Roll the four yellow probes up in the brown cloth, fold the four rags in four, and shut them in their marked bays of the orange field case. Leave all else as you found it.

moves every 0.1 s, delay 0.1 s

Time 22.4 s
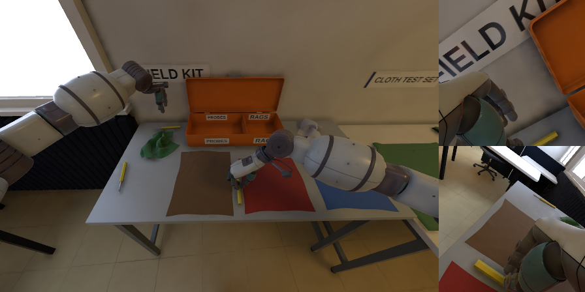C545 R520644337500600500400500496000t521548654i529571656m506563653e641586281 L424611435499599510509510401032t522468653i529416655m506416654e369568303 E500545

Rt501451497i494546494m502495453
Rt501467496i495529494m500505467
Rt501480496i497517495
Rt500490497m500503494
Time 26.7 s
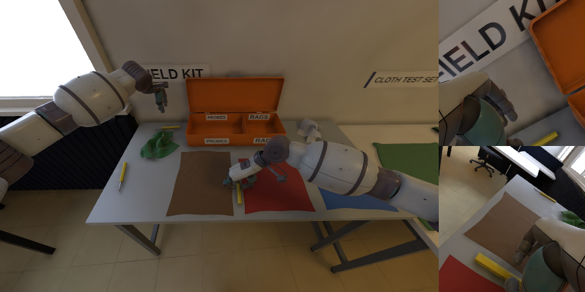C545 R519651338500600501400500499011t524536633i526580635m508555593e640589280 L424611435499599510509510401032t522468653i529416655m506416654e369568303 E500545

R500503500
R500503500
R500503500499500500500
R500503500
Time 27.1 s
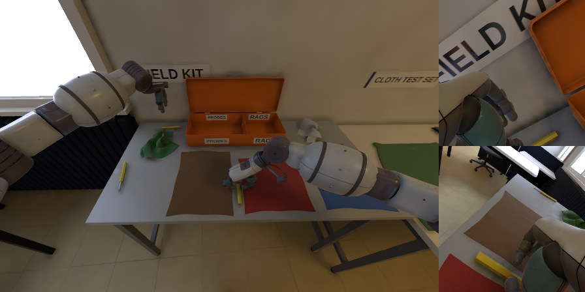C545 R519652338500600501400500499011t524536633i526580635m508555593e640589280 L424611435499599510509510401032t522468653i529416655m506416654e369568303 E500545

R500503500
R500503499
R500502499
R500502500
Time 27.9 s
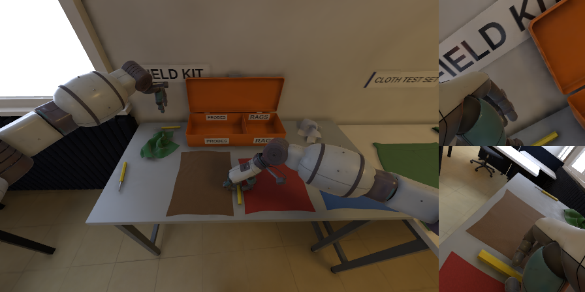C545 R519655338500600500400500499011t524536633i526580635m508555593e639590280 L424611435499599510509510401032t522468653i529416655m506416654e369568303 E500545

R500503500
R500503500
R500503500
R500503500
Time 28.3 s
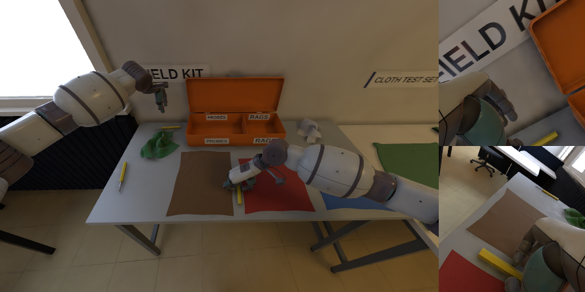C545 R519656338500600500400500499011t524536633i526580635m508555593e639591280 L424611435499599510509510401032t522468653i529416655m506416654e369568303 E500545

R500500500
Ri500500501
hold
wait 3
Ri500501500
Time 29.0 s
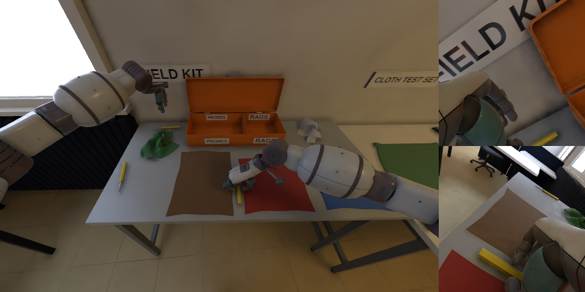C545 R519656338500600500400500499011t524536633i526580635m508555593e639591280 L424611435499599510509510401032t522468653i529416655m506416654e369568303 E500545

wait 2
R500501500
hold
Ri499500501
hold
Rt499499501
hold
Rt500501500i500499500
Rt500505500i500495500
hold
Ri500495500
Rt500502500i500495500
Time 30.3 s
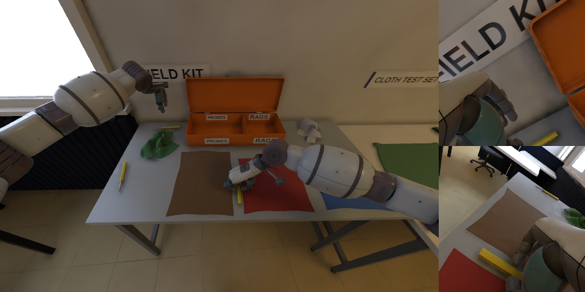C545 R519656338500600500400500499005t524540633i526576635m508555593e639591280 L424611435499599510509510401032t522468653i529416655m506416654e369568303 E500545

Rt500502500
Rt500500499i500498499m500500499
Rt501503498i501496498m500500496
hold
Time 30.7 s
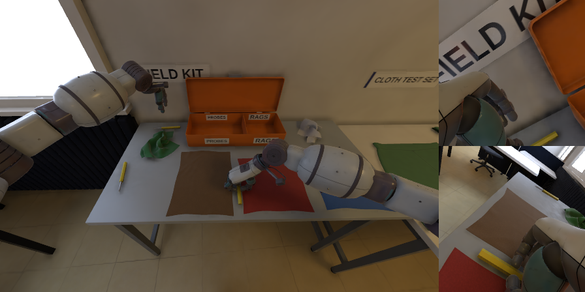C545 R519656338500600500400500499003t524540633i527573635m508555593e639591280 L424611435499599510509510401032t522468653i529416655m506416654e369568303 E500545

Rm500500496
Rm500500496
Rm500500496
Rm500500496
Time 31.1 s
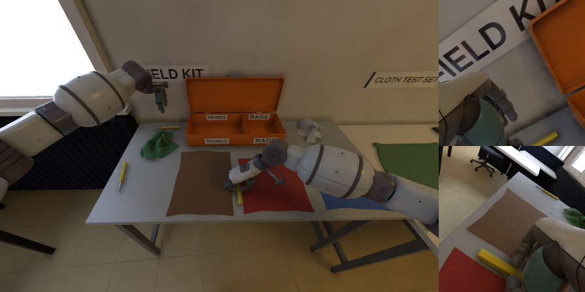C545 R519656338500600500400500499002t524541633i527572635m509555587e639591280 L424611435499599510509510401032t522468653i529416655m506416654e369568303 E500545

hold
Rm500500496
hold
hold
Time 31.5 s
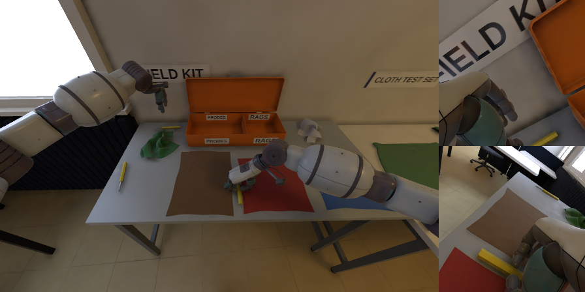C545 R519656338500600500400500499002t524541633i527572635m509555583e639591280 L424611435499599510509510401032t522468653i529416655m506416654e369568303 E500545

R500497500
R500494500
R500491501
R500491500
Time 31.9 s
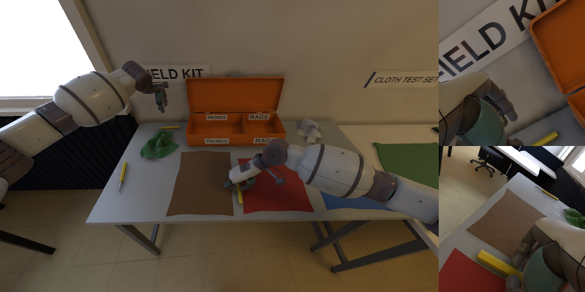C545 R519655338500600500400500499002t524541633i527572635m509555581e639590280 L424611435499599510509510401032t522468653i529416655m506416654e369568303 E500545

R500491500
R500491500
R500491500
R500491500
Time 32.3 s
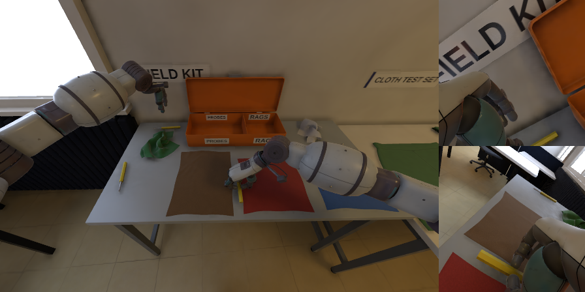C545 R519651338500600500400500499002t524541633i527572635m509555581e640589280 L424611435499599510509510401032t522468653i529416655m506416654e369568303 E500545

R500492500
R500491501
R500492500
R500492500
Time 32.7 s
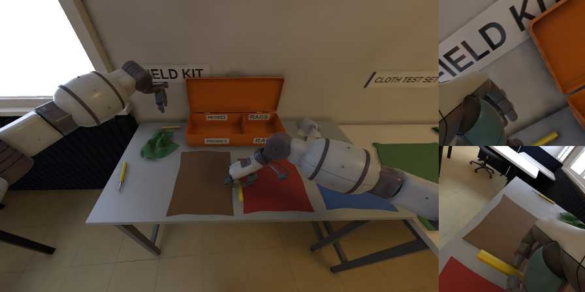C545 R519648338500600500400500499002t524541633i527572635m509555581e640588281 L424611435499599510509510401032t522468653i529416655m506416654e369568303 E500545

R500495500
hold
hold
hold
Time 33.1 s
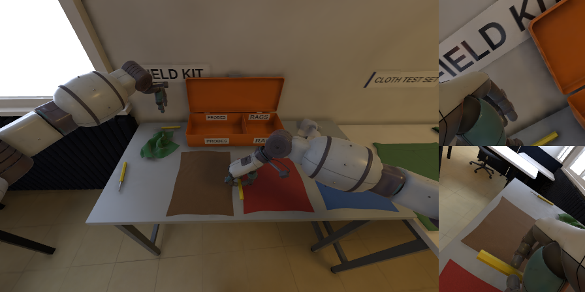C545 R519646338500600500400500499002t524541633i527572635m509555581e640587281 L424611435499599510509510401032t522468653i529416655m506416654e369568303 E500545

R497499500500502500500
R494498499500504500500
R490496499500506500500
R486495499500509500500
R482494499500512500500
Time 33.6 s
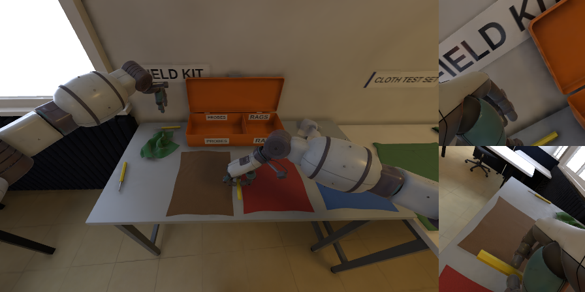C545 R517645338500600500400500504002t524541633i527572635m509555581e640588281 L424611435499599510509510401032t522468653i529416655m506416654e369568303 E500545

R480493499500513500500
R480494499500514500500e493504506
R482495499501515500500e494504505
R485498498501515500500
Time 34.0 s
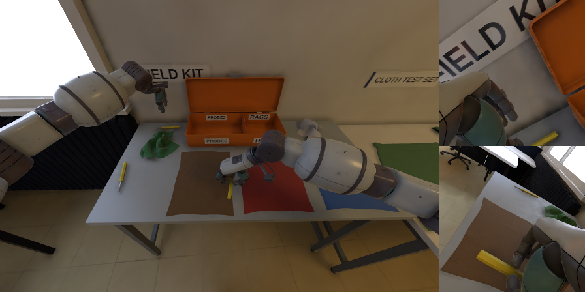C545 R510642338500600499403501522002t524541633i527572635m509555581e637590284 L424611435499599510509510401032t522468653i529416655m506416654e369568303 E500545

R487499498500514501500
R488500499500514501500
R488500499500514500500
R488501498501514500500
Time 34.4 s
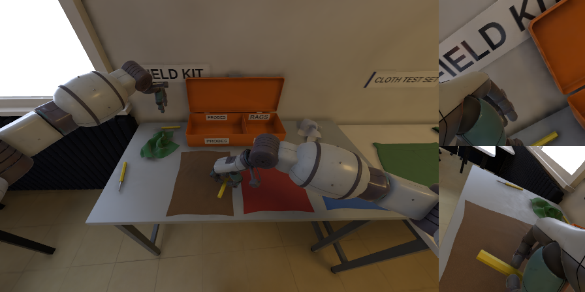C545 R504642337500600499409500542002t524541633i527572635m509555581e634593284 L424610435499599510509510401032t522468653i529416655m506416654e369568303 E500545

R488500499501514500500
R488501499500514500500
R488500499500514499500
R488501499501515499500
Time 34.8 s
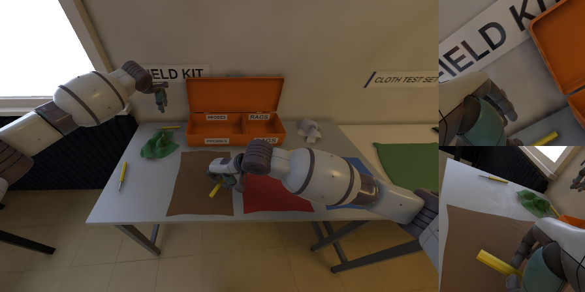C545 R499642337499600499420500560002t524541633i527572635m509555581e629599285 L424610435499599510509510401032t522468653i529416655m506416654e369568303 E500545

R488501499501515499500
R488501499500514500500e483514505
R488500499500514500500e482513506
R488501499501514499500e480514505
